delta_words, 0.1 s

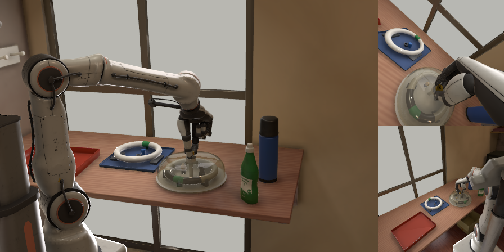R -14 561 1416, 1 100 -1, 18 1 98, 14, tips 20 48 176, 34 83 179, 9 85 178, -14 61 79, -31 59 73. Base. Camera 1433, -1 31 95, 100 3 0

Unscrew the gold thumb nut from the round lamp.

R right 1 ccw 19 tipleft 1 close 14t502516495i498489496m500491496r500500500l501500500 B500500500
